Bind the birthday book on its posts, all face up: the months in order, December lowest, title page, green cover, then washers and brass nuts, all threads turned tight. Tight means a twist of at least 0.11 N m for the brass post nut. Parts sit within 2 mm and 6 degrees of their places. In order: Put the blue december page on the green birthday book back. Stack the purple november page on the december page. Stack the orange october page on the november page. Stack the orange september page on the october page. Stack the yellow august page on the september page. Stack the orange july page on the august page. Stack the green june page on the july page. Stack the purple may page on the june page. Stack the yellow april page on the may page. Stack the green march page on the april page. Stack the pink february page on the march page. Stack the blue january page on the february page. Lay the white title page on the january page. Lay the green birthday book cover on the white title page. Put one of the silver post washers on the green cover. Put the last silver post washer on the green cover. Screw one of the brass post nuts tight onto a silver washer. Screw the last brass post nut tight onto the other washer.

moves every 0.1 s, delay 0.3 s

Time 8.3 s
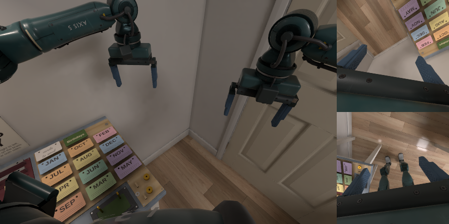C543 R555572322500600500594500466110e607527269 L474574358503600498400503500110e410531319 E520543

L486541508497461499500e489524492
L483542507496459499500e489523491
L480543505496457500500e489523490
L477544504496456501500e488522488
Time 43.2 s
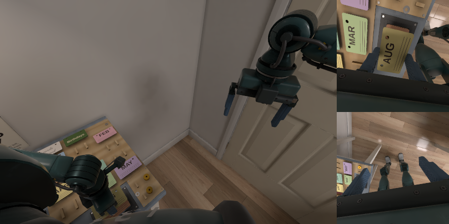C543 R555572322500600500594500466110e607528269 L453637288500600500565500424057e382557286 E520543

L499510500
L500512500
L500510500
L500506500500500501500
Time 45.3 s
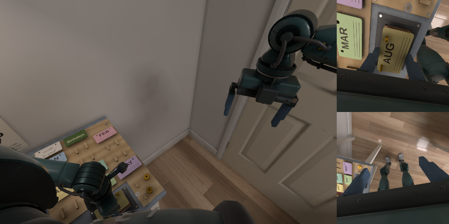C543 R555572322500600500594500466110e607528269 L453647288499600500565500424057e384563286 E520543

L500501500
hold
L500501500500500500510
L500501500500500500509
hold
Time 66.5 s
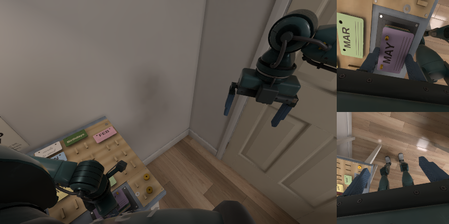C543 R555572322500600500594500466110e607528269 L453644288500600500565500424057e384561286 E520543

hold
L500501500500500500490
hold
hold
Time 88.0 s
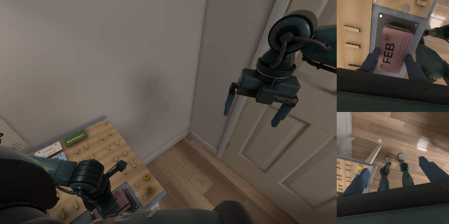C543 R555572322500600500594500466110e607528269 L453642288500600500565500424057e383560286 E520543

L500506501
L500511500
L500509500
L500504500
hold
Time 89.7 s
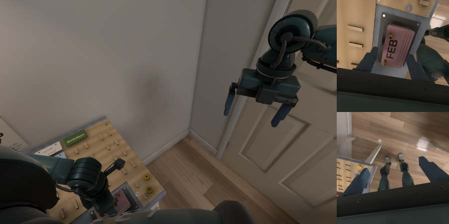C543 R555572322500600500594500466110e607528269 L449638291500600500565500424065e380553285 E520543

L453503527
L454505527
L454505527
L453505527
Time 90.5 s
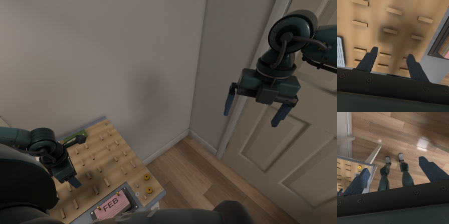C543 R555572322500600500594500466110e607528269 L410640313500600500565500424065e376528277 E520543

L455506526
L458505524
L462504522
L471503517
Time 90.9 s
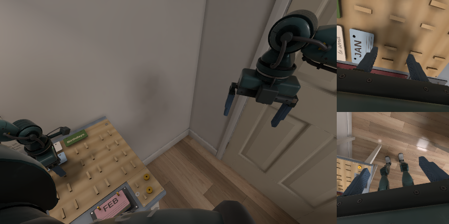C543 R555572322500600500594500466110e607528269 L391642324499600500565500424065e376530278 E520543

L480502511
L489501506
hold
L499500501
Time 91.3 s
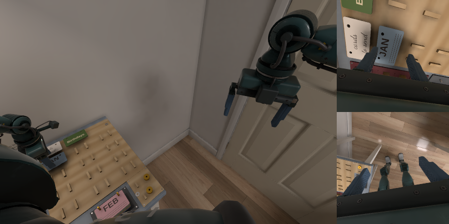C543 R555572322500600500594500466110e608528269 L378644331499600500565500424065e376534279 E520543

hold
hold
L500511500
L500520500499500499500
L500522499
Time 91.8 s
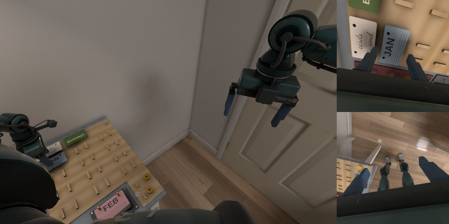C543 R555572322500600500594500466110e607528269 L377644332499600500565500424065e376535280 E520543

L500516500
L500509500
hold
hold
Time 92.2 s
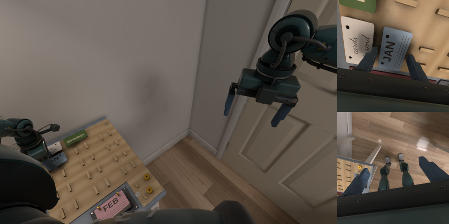C542 R553575326500600500594500465110e606530273 L375654336500600499564499424065e376544286 E520543

hold
L500500500500500500484
hold
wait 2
L502494499
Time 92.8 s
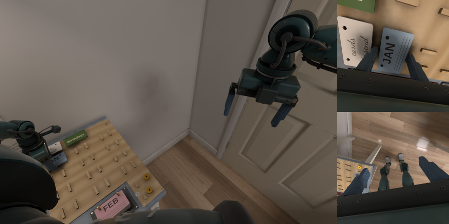C543 R555572322500600500594500466110e607528269 L377652332500600499565499424059e377542282 E520543

L505485497
L515480491
L533483482
L545489474
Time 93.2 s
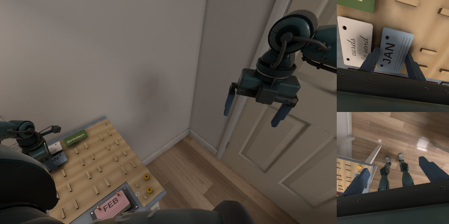C543 R555572322500600500594500466110e608528269 L377651332500600499565499424057e377539281 E520543

L550491471
L550492472e499492495
L551492471e499497496
L550492472
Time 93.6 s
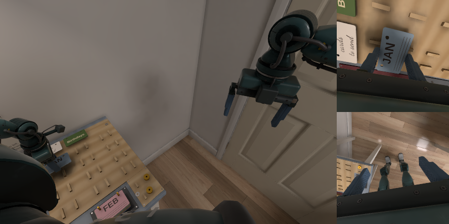C543 R555572322500600500594500466110e608528269 L392644323499600499564500424057e376530278 E520543

L550492471
L551493471
L550493471
L551494471
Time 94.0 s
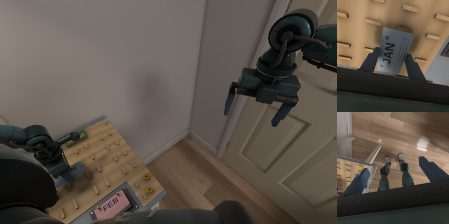C543 R555572322500600500594500466110e607527269 L413640311500600499564500424057e376530278 E520543

L551496471
L548499473500499500500
L544501475
L535502479
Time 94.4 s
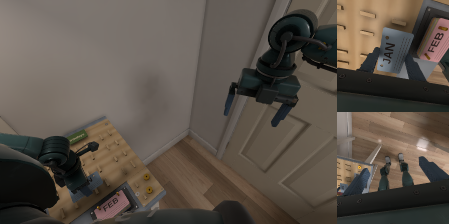C543 R555572322500600500594500466110e607528269 L434637299500600500565500424057e377540281 E520543

L524502485
L513502492
L506501497
hold
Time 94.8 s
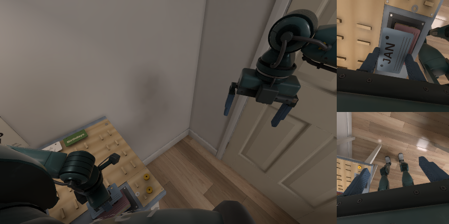C543 R555572322500600500594500466110e607528269 L451637289500600500565500424057e381556285 E520543

hold
hold
L499504500
L499509500
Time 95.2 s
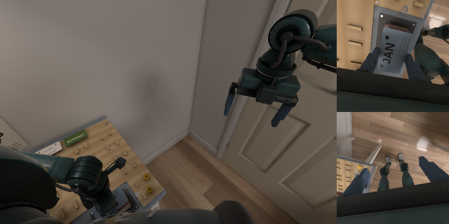C543 R555572322500600500594500466110e607528269 L453638288500600500565500424057e382558286 E520543

L500512500
L500511500
hold
L500502500
hold
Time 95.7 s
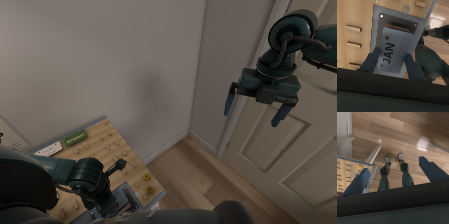C543 R555572322500600500594500466110e607528269 L453641288500600500565500424057e383560286 E520543

hold
L500505500
L500508500
L500507500
hold
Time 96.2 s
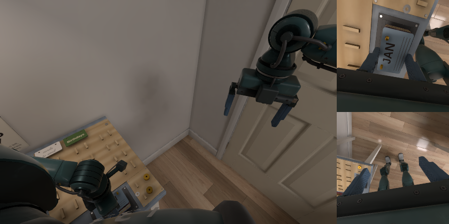C543 R555572322500600500594500466110e607528269 L453642288500600500565500424057e383561286 E520543

hold
L500500500500500500510
L500500500500500500508
hold
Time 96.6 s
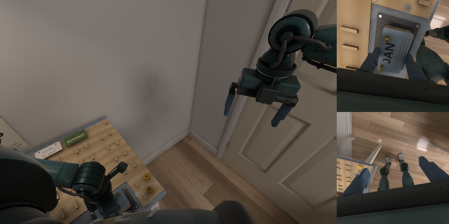C543 R555572322500600500594500466110e607528269 L453645288500600500565500424057e383562286 E520543

hold
L500499500
L499490501
L496480503
L482479512
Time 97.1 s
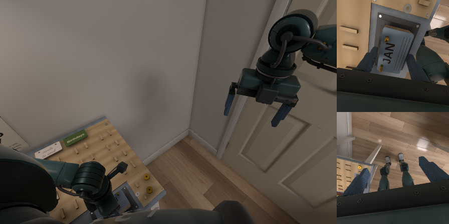C543 R555572322500600500594500466110e607528269 L453644288500600500565500424065e383562285 E520543

L466484522
L457492528
L454498530
L453502531
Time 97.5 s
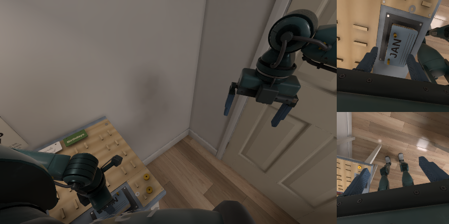C543 R555572322500600500594500466110e607528269 L446637293500600500565500424065e379549284 E520543

L452504531
L453504531
L453504531
L454504531
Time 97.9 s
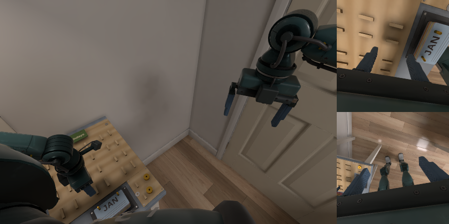C543 R555572322500600500594500466110e607528269 L426637306500600499565499424065e376534279 E520543

L453505530
L453505530
L453505530500501500500
L454504530
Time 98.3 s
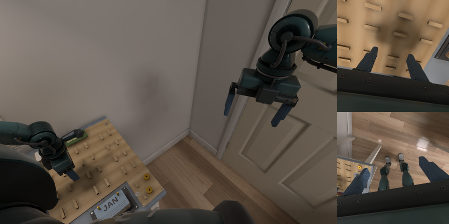C543 R555572322500600500594500466110e607528269 L406639319500600499565499424065e376530278 E520543

L454504530
L454504531
L455505530
L458504527
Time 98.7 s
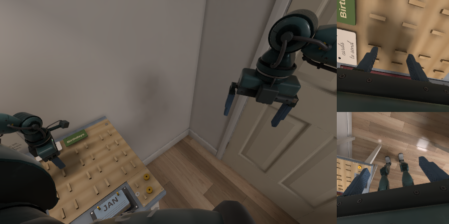C543 R555572322500600500594500466110e608528269 L386642332500600499565499424065e376534280 E520543

L463504523
L473503517
L483502510
L491500505
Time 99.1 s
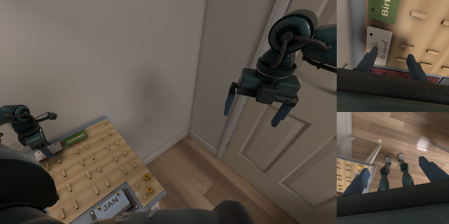C543 R555572322500600500594500466110e608528269 L369643343500600499565499424065e378545284 E520543

hold
hold
hold
L500510500
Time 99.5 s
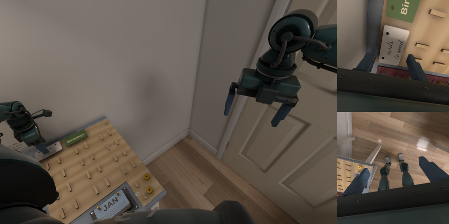C543 R555572322500600500594500466110e607528269 L364644346500600499565499424065e380549286 E520543

L500519500e506510507
L500521500e507511507
L499515501e505510504
L500509500
L500503500
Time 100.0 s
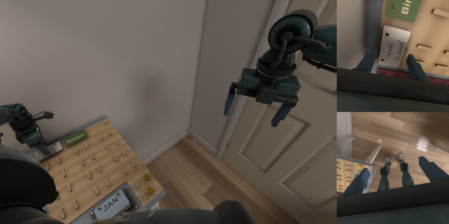C543 R555572322500600500594500466110e607527269 L364649346500600499565499424065e382552288 E520543

hold
hold
L500500500500500500484
hold
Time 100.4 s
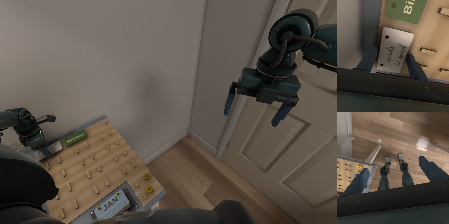C543 R555572322500600500594500466110e607527269 L364652346500600499565499424065e382554288 E520543

hold
hold
L500499500
L502491499
L507482496
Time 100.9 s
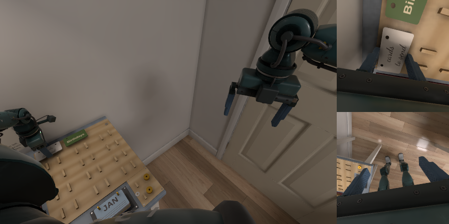C543 R555572322500600500594500466110e607527269 L364652346500600499565499424057e382554288 E520543

L521482487
L536487476500500500500
L544491471
L546493470
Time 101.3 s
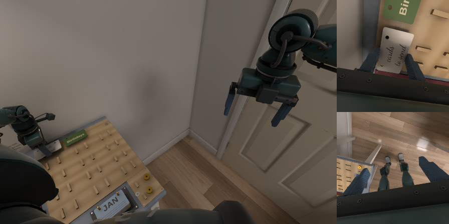C542 R554575326500600500594500465110e606530273 L367649348500600499565500424057e378550289 E520543

L546494470
L547494469
L546494470
L547494470
